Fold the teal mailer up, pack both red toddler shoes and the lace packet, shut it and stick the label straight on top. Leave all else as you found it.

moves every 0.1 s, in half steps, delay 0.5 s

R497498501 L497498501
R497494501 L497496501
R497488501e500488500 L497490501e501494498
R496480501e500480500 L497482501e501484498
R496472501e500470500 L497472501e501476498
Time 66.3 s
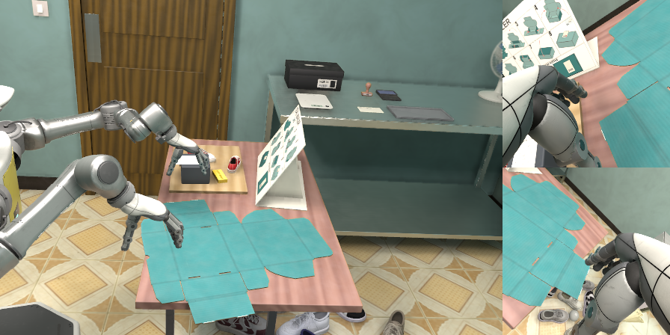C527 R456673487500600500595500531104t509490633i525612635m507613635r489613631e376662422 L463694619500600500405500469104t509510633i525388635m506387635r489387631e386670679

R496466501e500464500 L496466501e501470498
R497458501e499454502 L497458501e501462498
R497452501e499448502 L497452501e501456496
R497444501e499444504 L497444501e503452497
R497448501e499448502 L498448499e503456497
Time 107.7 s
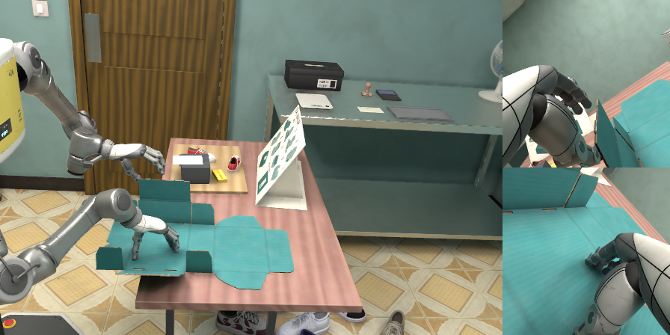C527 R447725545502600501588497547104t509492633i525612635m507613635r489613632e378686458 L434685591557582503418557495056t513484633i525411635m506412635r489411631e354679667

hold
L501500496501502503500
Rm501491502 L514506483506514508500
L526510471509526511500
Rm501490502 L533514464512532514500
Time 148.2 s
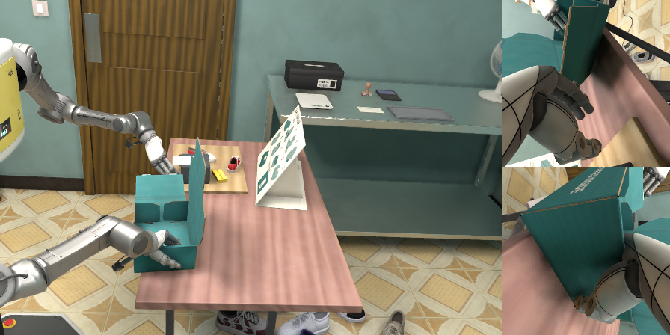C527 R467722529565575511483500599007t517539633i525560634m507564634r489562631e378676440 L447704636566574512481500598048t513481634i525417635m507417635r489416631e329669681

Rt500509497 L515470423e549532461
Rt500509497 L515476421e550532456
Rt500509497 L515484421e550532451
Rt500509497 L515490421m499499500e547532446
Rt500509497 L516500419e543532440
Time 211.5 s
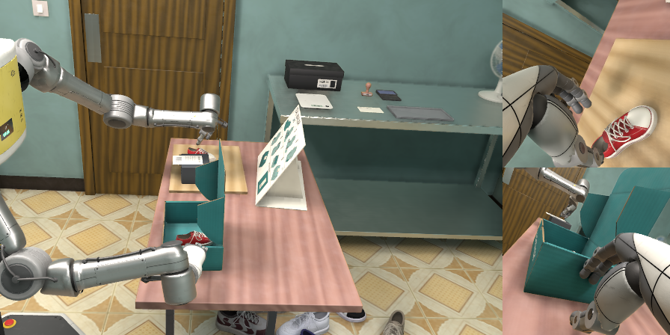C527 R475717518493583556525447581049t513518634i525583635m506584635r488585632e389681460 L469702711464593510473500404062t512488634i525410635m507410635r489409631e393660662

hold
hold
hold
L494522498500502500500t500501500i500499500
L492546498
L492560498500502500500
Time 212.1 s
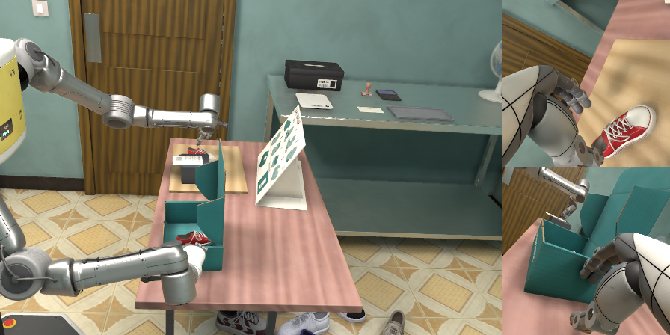C527 R476717518493583556525447581049t513518634i525583635m506584635r488585632e390681460 L469703711464593510472500404062t512488634i525410635m507410635r489409631e393660662

L494558498
L496558499
L497554497
L499532497
L498510499
hold
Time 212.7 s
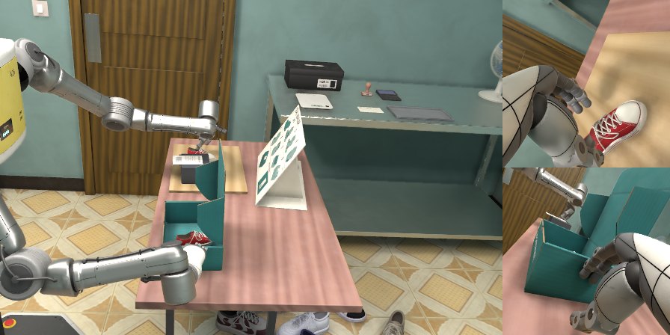C527 R475717518493583556525448581049t513518634i525583635m506584635r488585632e390681460 L469712711464593511471500404063t512489634i525409635m507410635r489409631e393663659

Lt500499500i500502500m500502500r500502500
Lt501495500i500505500m500505500r500505500
Lt501492500i500509500m500509500r500509500
Lt502490500i500512500m500510500r500510500
Lt502490500i501512500m500511500r500511500
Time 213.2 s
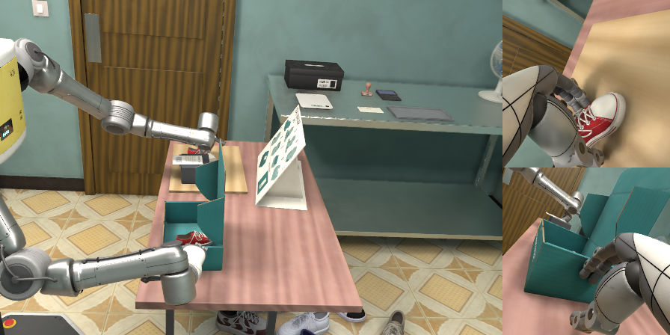C527 R475717517493583556525447581049t513518634i525583635m506584635r488585632e390681460 L469721711464593511471500404063t512489634i524410635m507410635r489409631e394664657

Lt502490500i501512500m500511500r500511500
Lt502490500i500512500m500510500r500510500
Lt501491500i500513500m500505500r500504500
Lt500497499i500502499m500502499r500502500
Lt501489497i499505498m499504498
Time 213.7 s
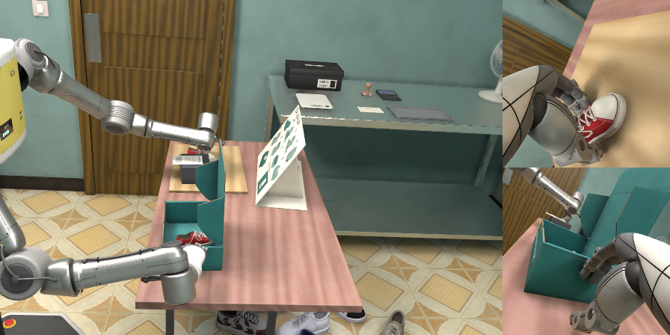C527 R475717518493583556525447581049t513518634i525583635m506584635r488585632e390681461 L469721711464593511471501404040t514477634i525419636m507424636r489423631e394664657

Lt501481494i499509497m499506497r500503499
Lt501480494i499510497
L497498497t502479494i499513497m500509497
L497488497t501480494
L496472499t501481494m500509497
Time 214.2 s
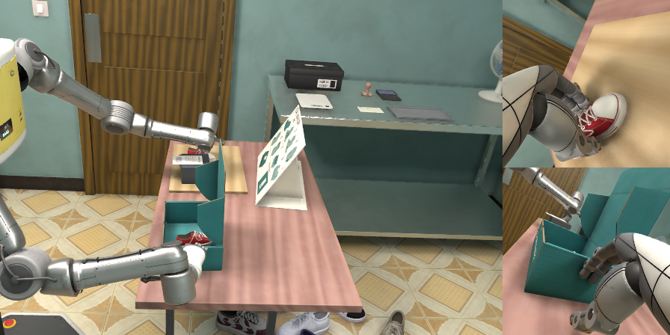C527 R475717518493583556525447581049t513518634i525583635m506584635r488585632e390681461 L469721711464593511471501404032t515473634i525423636m507427636r489429631e394663657

L496444499t501483496i500509498m500508498e498488518
L496420499t500487497i500506499m500506498
L498408499t500485496i500507498m500507498
L498412499t500483495i500508498
L499444497t501480494i499510497m500508497
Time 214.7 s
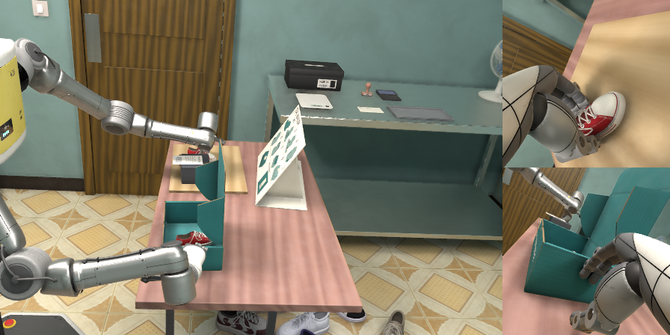C527 R476717518493583556525448581049t513518634i525583635m506584635r488585632e390681460 L469719711464593511471500404028t515471634i524426635m506429635r488430631e393664658

L498476499t501479494i499510498
Lt501479494m499509497
Lt501479494i499510498r500502499
Lt500479494
Lt500479494i499511497
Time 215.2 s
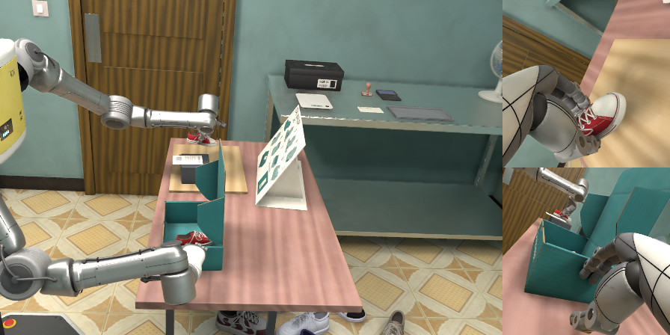C527 R475717517493583556525447581049t513518634i525583635m506584635r488585632e390681460 L469700711465593511471500404028t515471634i525426635m507429636r489430631e392660663

Lt500479494
Lt500479494
Lt500479494
Lt500479494r500501500
Lt500479494
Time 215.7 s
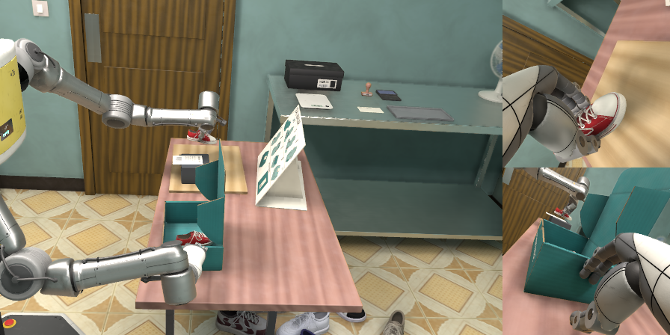C527 R476717518493583556525448581049t513518634i525583635m506584635r488585632e390681460 L469700711464593511471500404027t515471634i524426635m506429635r488430630e392660663

Lt500479494i500510498
L497490497500510500500t500479494r500502500
L495478496500524500500t499479494
L494470492500536500500t499479494
L493470483500540500500t499479494r500503499
L490474467500540500500t499479494m500509497
L488482448498540499500t499479494e454516519
L484490427498540499500t499479494e454520512
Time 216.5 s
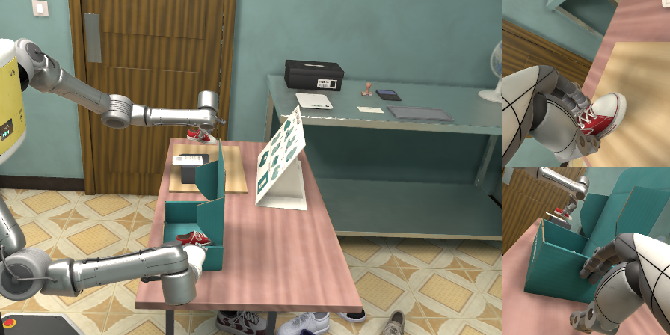C527 R476717518493583556525447581049t513518634i525583635m506584635r488585632e390681460 L468697711465593515461500408028t515471634i525426636m506429636r488430631e389661665

L482494414500540500500t499479494e456524505
L479496403500540500500t499479494e461526498
L480498401500540500500t499479494e465524497
L478498400497540501500t499479494
L477498402497540501500t499479494
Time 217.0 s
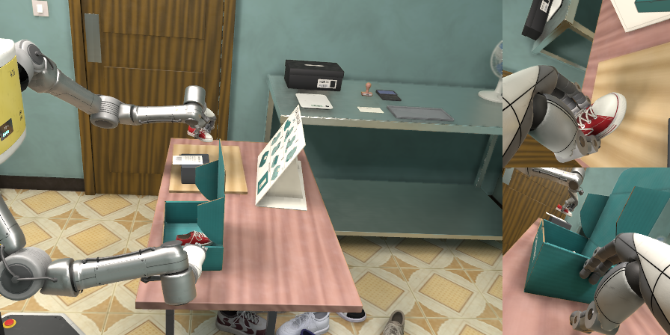C527 R476717518493583556525447581049t513518634i525583635m506584635r488585632e390681460 L467693701472593525433500426027t515471634i525426636m507429636r488431631e377665671

L479498403497540501500t499479494
L479498403498540499500t499479494
L479498403500538500500t499479494
L479498403499538502500t498479494e489508496
L479500403497540501500t498479494e492504498
